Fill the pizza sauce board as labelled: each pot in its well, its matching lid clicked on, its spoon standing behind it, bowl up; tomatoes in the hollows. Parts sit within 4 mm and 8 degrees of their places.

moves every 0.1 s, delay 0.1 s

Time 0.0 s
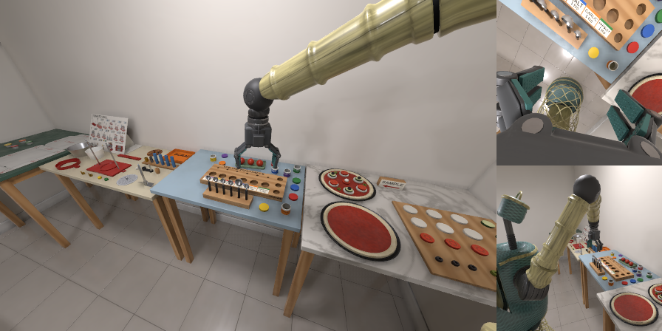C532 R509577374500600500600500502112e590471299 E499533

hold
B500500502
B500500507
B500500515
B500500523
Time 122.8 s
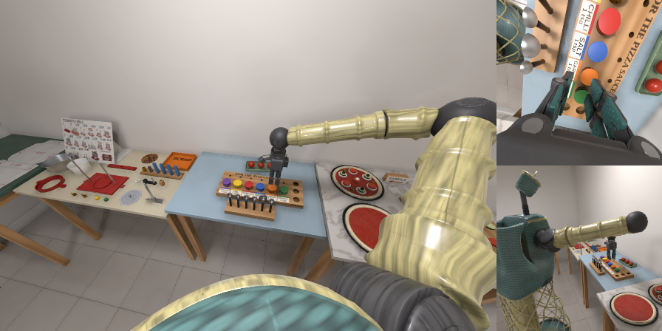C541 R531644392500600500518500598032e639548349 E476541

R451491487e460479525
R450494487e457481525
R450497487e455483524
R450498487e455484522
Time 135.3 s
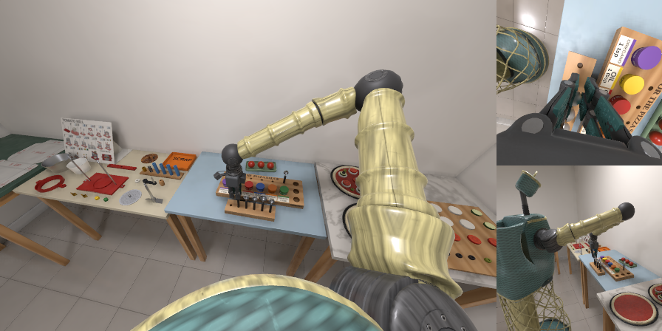C541 R487652376499600500519500598013e593538374 E476541

R501459500e512485490
R502452502e514482487
R504450504e516483486
R509451507
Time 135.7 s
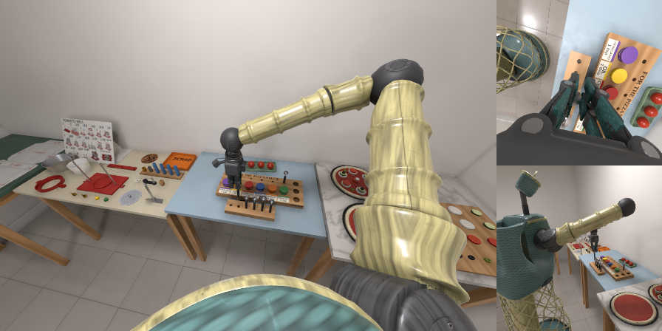C541 R488633377499600501519499598013e599531370 E476541

R513456512
R519471518
R525488523e524507490
R530506527e526517493
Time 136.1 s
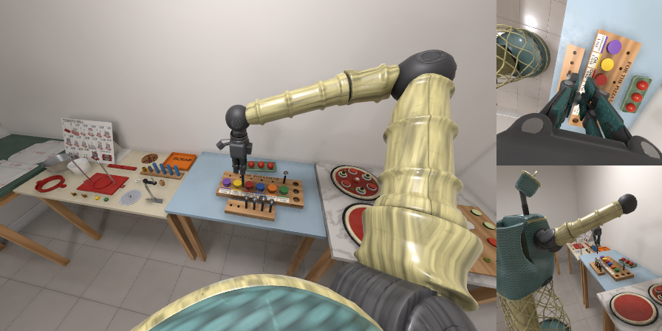C541 R495618383499600500519500598013e608526363 E476541

R534518530e525520494
R535522531e523520494
R535522531e522519493
R534522530e518518494
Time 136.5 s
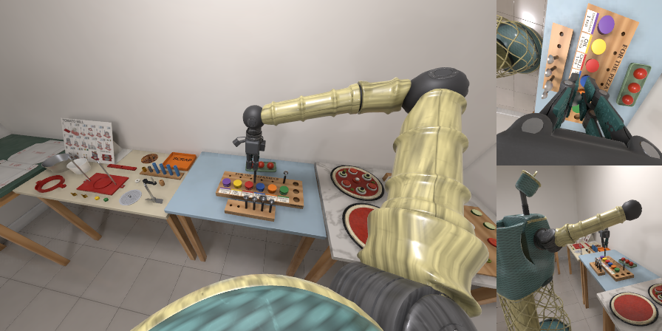C541 R509625396499600500519500598013e618534360 E476541

R535522530e517518494
R535522531e516517494
R534522531e514516495
R531520527e511514496
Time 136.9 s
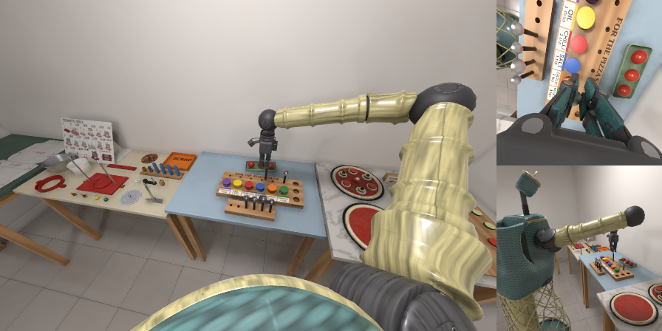C541 R524634410499600500519500598013e627542357 E476541

R526518523e508511497
R517516516e504508499
R509515508500499499500e501506501
R503510502
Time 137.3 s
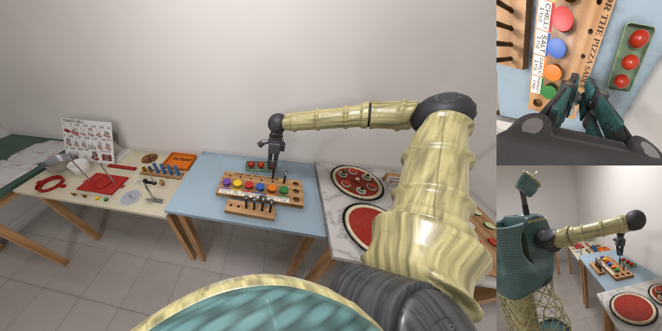C541 R534642419499600500519500598013e630547356 E476541

hold
hold
hold
hold
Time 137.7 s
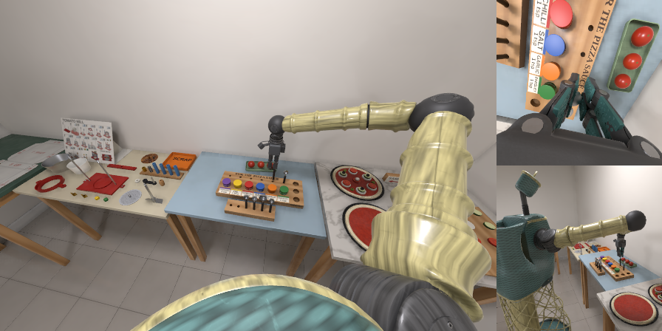C541 R535644419500600500518500598013e630548356 E476541

hold
R499504500
R498508499
R498509499
R499508500
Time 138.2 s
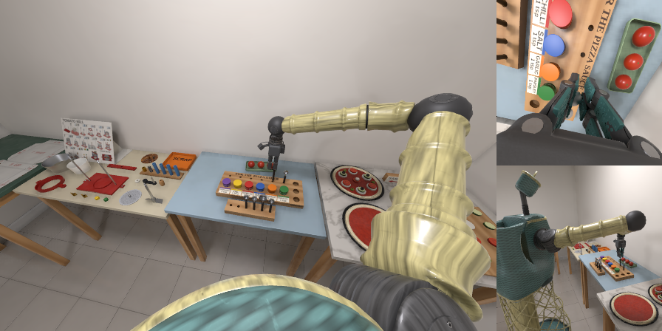C541 R534646419500600500518500598013e629548357 E476541

R500508500
R500509499
R500511499
R499512499
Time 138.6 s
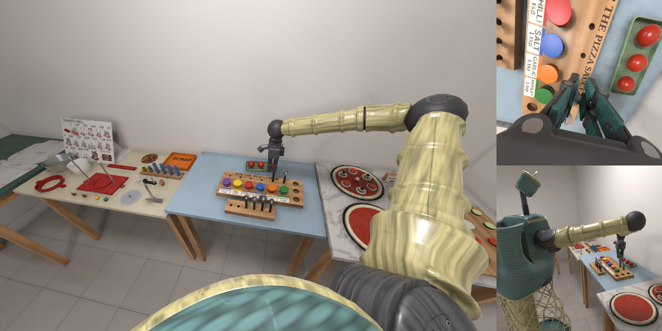C541 R534650419500600500518500598013e628549358 E476541

R499509500
R500506500
hold
hold
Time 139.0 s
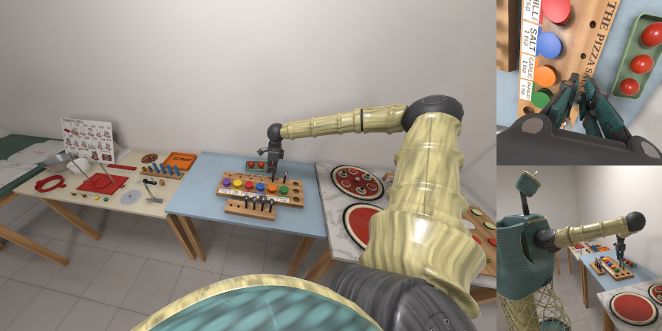C541 R534654419500600500518500598013e628550359 E476541

R500500499500500500519
R500498499
R500492499
R499484499e505498496
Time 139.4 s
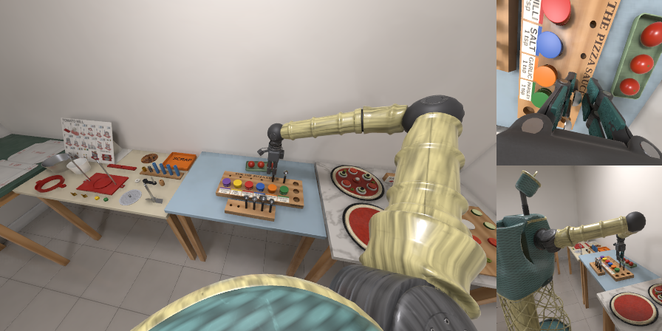C541 R534654419499600500518500598032e628550358 E476541

R497475498e505496495
R495472495
R485476484
R476483473
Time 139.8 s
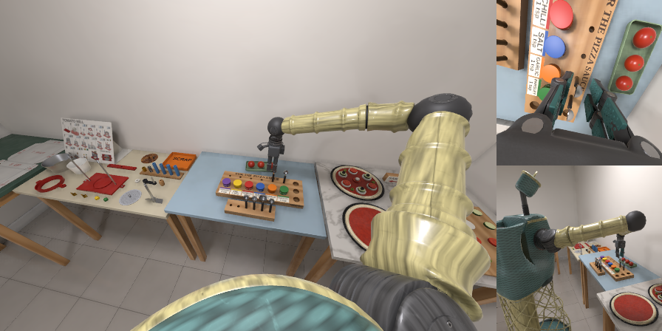C541 R533645418499600500518500598032e630547356 E476541

R469491465e492491504
R466497461500501500500e488493507
R465501460e483492510
R465501460e480490511
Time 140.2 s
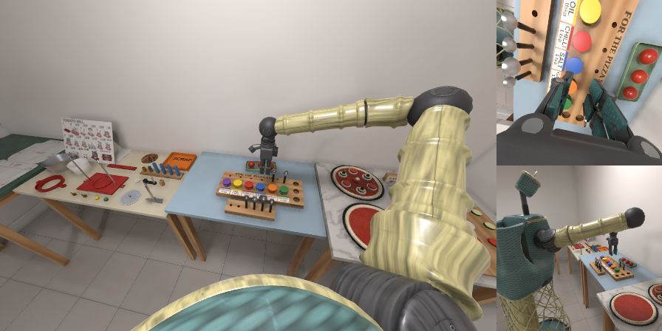C541 R522640404500600500519500598032e626543358 E476541

R465500460e479490511
R465500460e476490512
R466501461e474491513
R469503464e473492513
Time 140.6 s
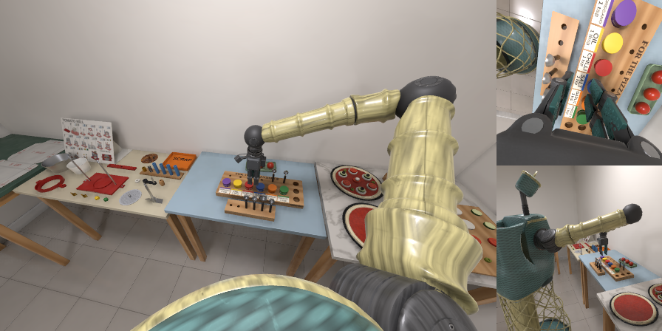C541 R507641387500600501519499598032e616539363 E476541

R477507473
R485509483
R493507493
hold
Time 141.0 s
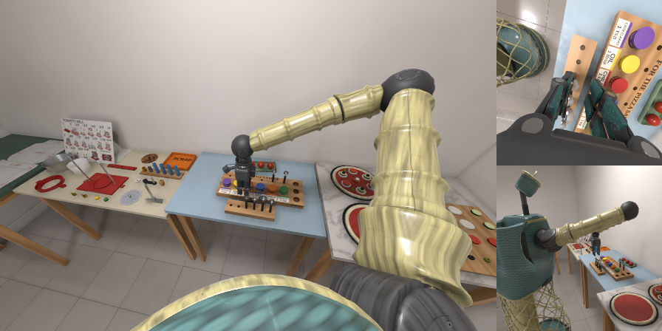C541 R497643375500600500519499598032e607536368 E476541

hold
hold
R501510499
R501520499
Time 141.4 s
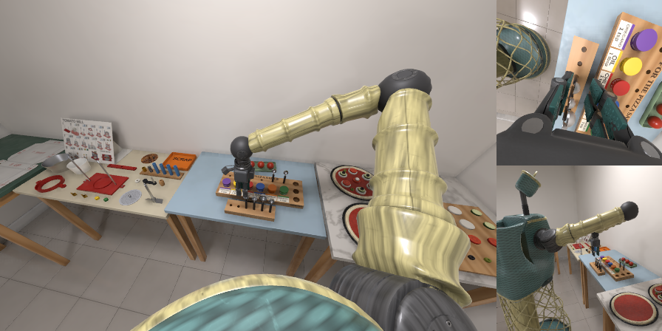C541 R496644375500600500519500598032e606536368 E476541

R501524500e496512506
R500522501e496512506
R500514500
R500505499
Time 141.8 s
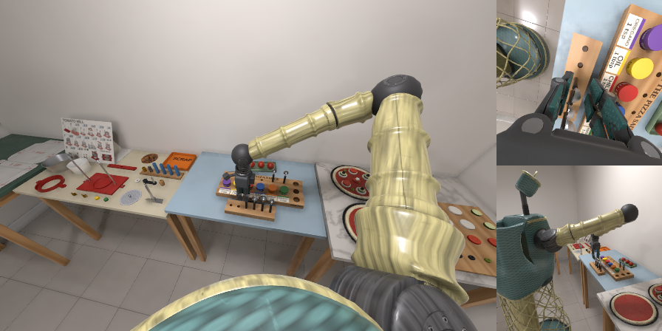C541 R497653375500600500519500598032e604541370 E476541

R500501499
hold
R499500500500500500475
hold
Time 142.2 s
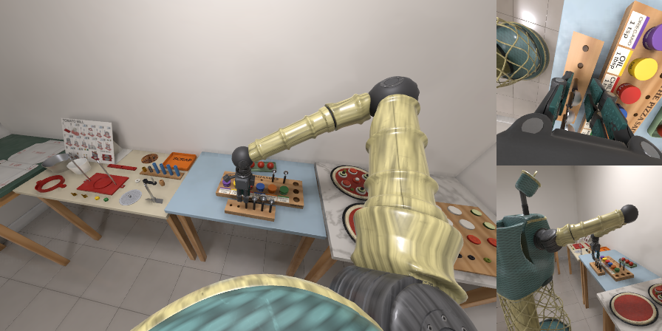C541 R497655375500600500519500598032e604541371 E476541

hold
hold
hold
R500500500
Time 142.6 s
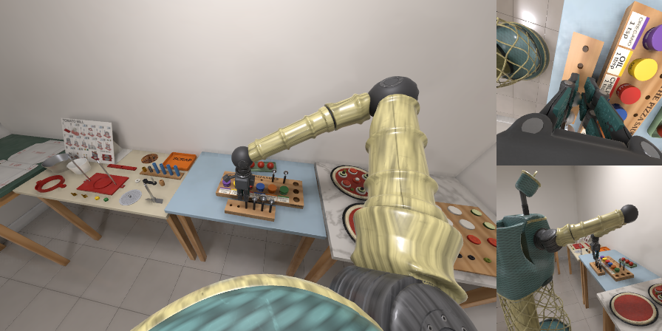C541 R497655375500600500519500598013e603541371 E476541

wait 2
R500489499
R500478501
R503470506e512490491
R507468515e516492489
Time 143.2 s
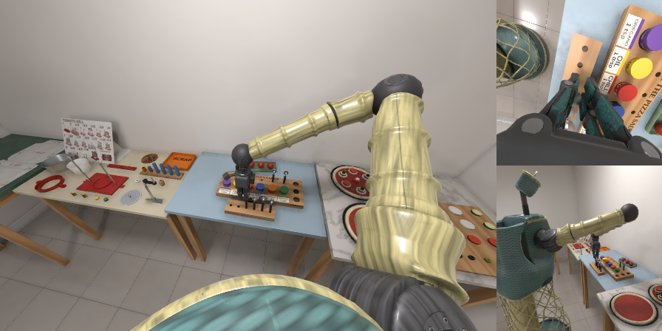C541 R497651375499600500519500598013e605539369 E476541

R513473529e519496489
R519481541e519501490
R522491548e515505493
R523496550e513507495
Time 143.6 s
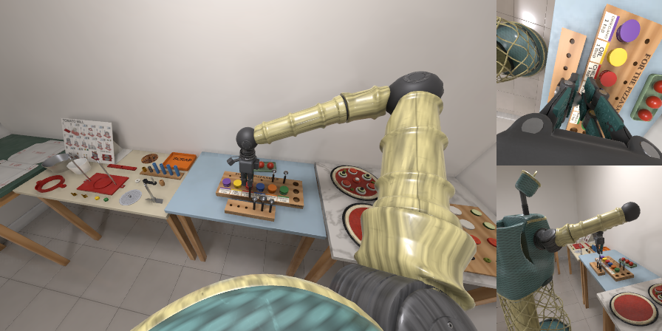C541 R502639386499600500519501598013e613538365 E476541

R523498549e511507496
R523500549e507506498
R522504547e503506500
R519508543e501508502
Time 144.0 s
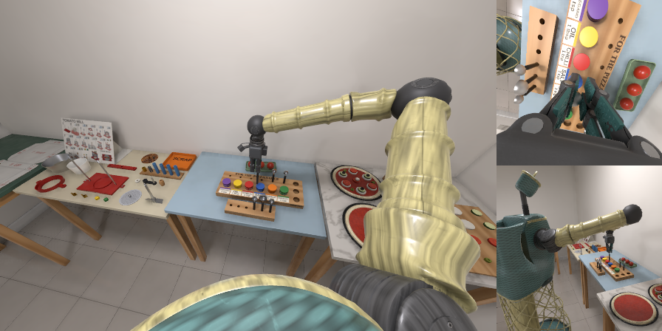C541 R512638408499600499519501598013e617541363 E476541

R513513530
R507516516
R502511505
hold
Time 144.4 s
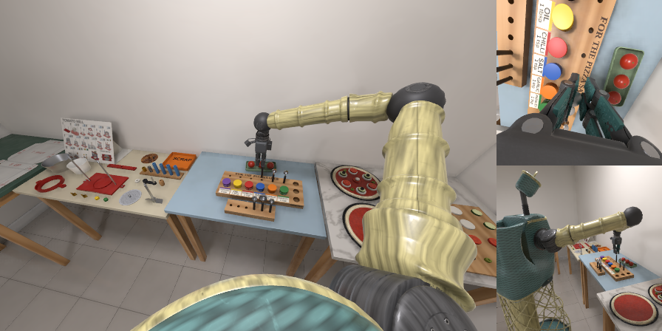C541 R519643421499600499519501598013e616544364 E476541

R499499499501499500500
hold
R500500500500500500500
hold
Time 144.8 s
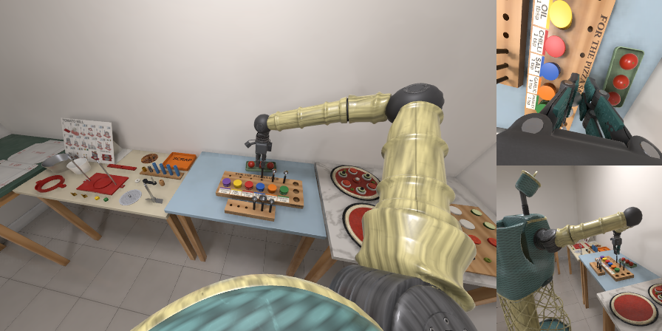C541 R519644422499600501518500598013e616544365 E476541

R500504499
R499508498
R499509499
R499508500
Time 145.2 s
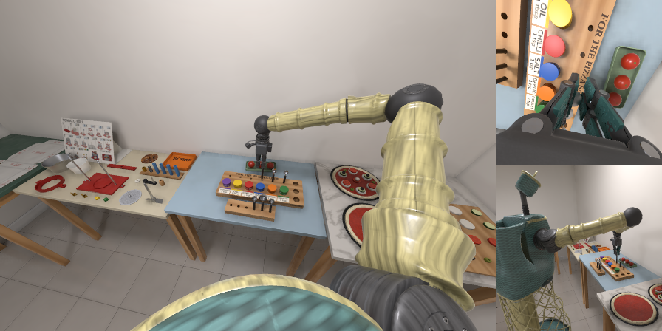C541 R519646422499600500518500598013e616545365 E476541

R500508500
R500510499
R500511499
R499512499e498507503
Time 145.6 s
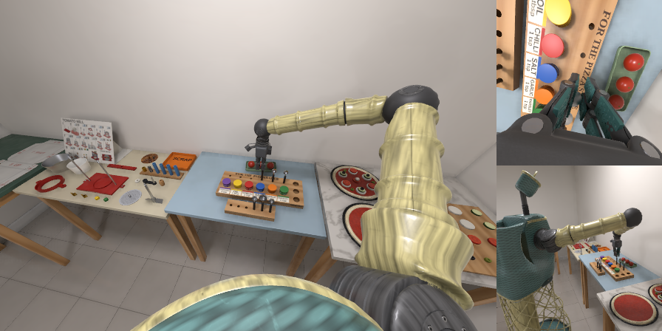C541 R519650422499600500518500598013e615546366 E476541

R499509500
R500506500
hold
hold
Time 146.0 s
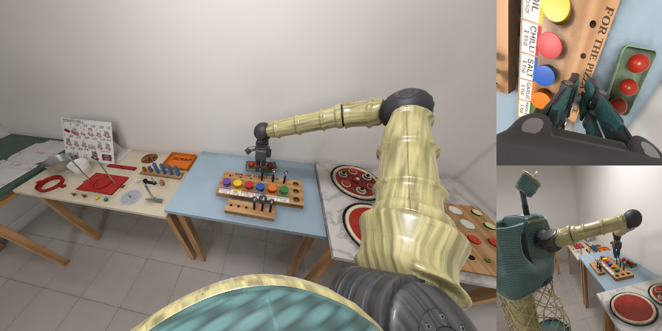C541 R519654422499600500518500598013e615548367 E476541

R499500500500500500519
R499498500
R500492499
R500485499
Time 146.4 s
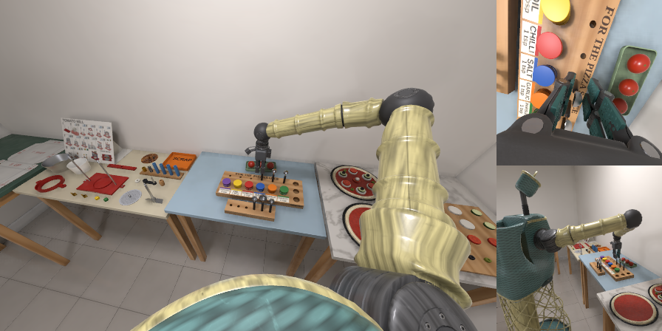C541 R519654422499600500518500598032e615548367 E476541

R499476497
R497470493e506491494
R494473478e507492493
R490481463e508491492
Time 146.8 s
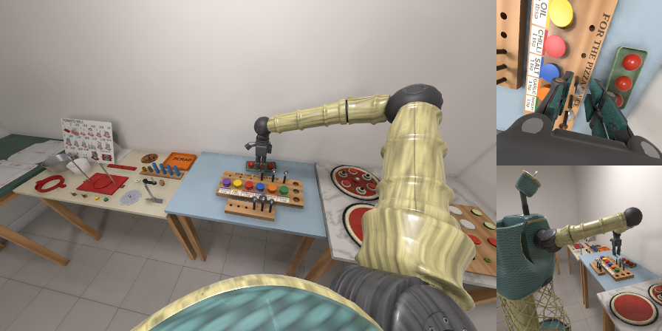C541 R519647421499600500518500598032e617544365 E476541

R487490452e507493493
R486494447e504495495
R486497446499501499500e502495497
R485498446e499494499
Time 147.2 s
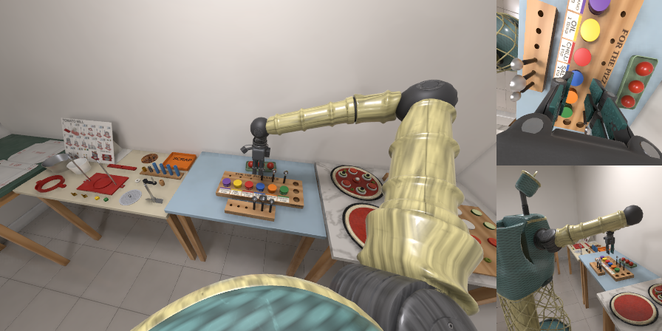C541 R514639402499600501518499598032e620541361 E476541

R485500447e498493500
R486501450e494494502
R490504461e494497503
R494508475
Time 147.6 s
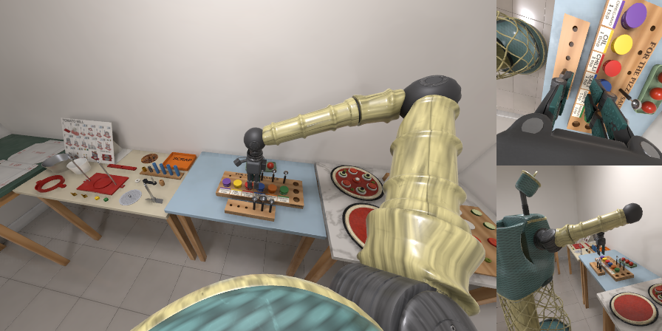C541 R508639379500600501519499598032e619538361 E476541

R497507489
hold
hold
hold
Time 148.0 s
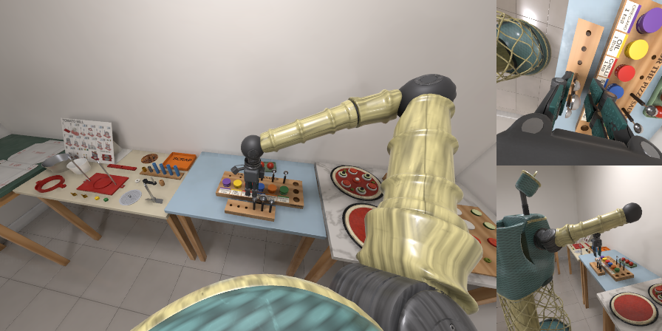C541 R506642373500600500519500598032e617538362 E476541

R500507499
R500515499
R500522500
R499525500500500501500e496512506
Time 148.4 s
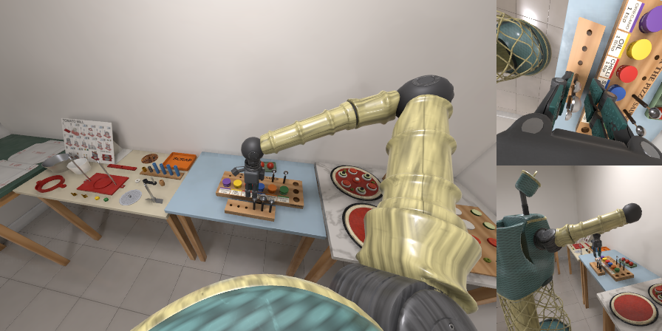C541 R507645373500600500519500598032e616539363 E476541

R499522500e498511505
R500517499e497508504
R500509499e497505503
R500504499
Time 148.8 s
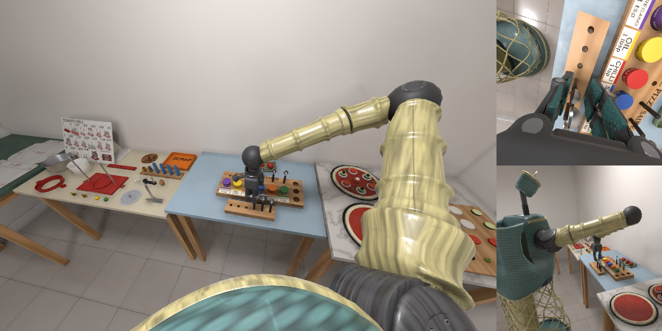C541 R506654373499600500519500598032e614543366 E476541

hold
hold
R500499500500500500475
hold
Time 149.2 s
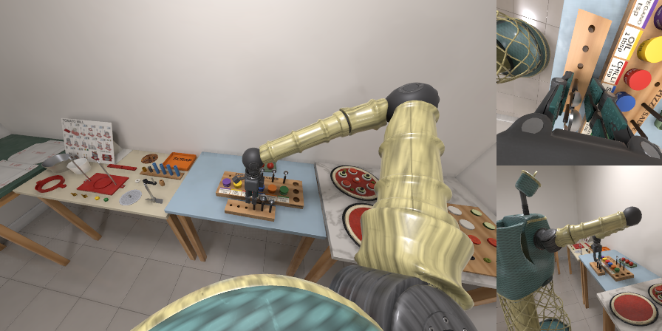C541 R507655373499600500519500598032e614544366 E476541

R499500499
hold
hold
hold
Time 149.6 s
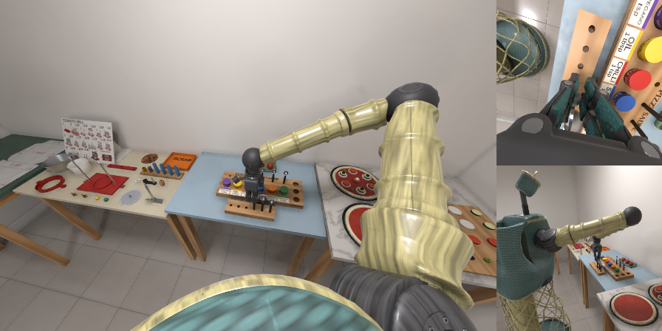C541 R506655373499600500519500598013e614544366 E476541

R500490500
R500478501
R499470507
R498468516e505490493
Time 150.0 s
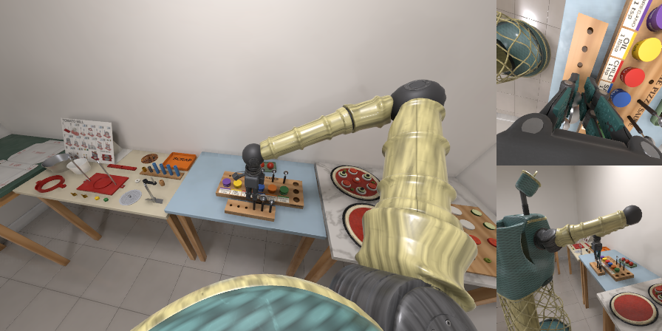C541 R507649373499600500519500598013e616542364 E476541

R497474532e500493497
R497482546e494496502
R496490553e489498506
R496496554e485502509
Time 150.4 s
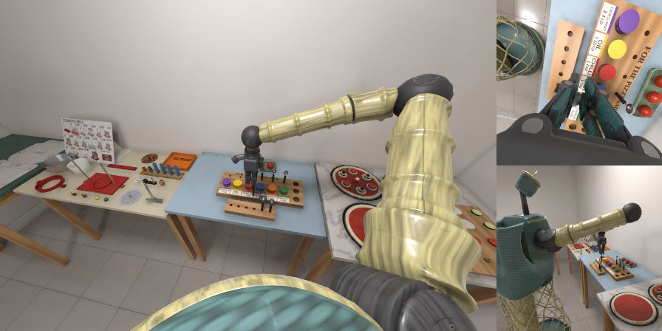C541 R505639389499600499519501598013e616538363 E476541

R496498554e484502510
R496499554e481502511
R497503552e481504511
R497508547501499500500e480507512
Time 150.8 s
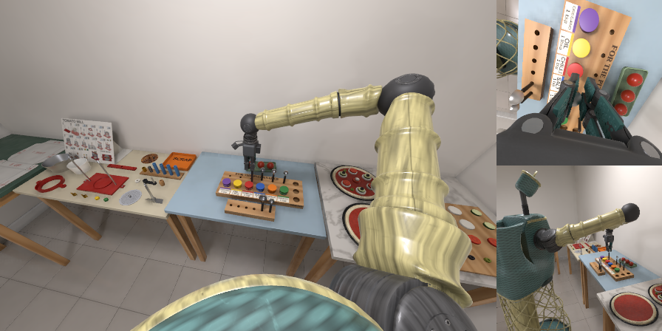C541 R504638412499600499519501598013e609539367 E476541

R497513534e485508510
R498516518e490508507
R499511506e496505503
R500503501e499502501
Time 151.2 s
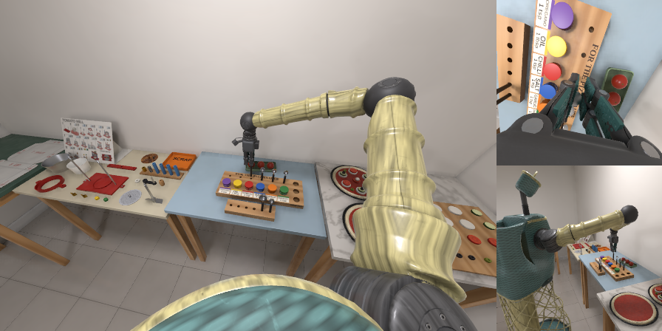C541 R503644424500600499518501598013e602542371 E476541

R500500499501500500500
hold
R499500499
hold
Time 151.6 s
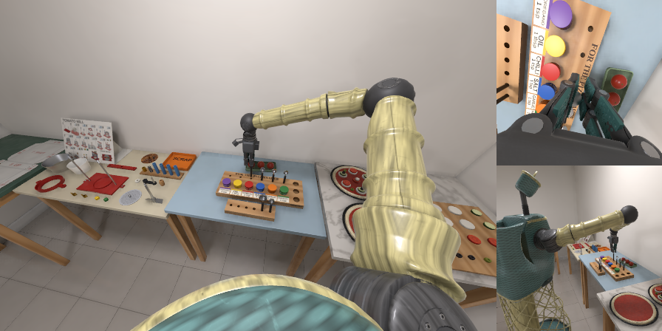C541 R503644425499600500518500598013e602542372 E476541

hold
R500504500
R500508500
R500509500
R500508499
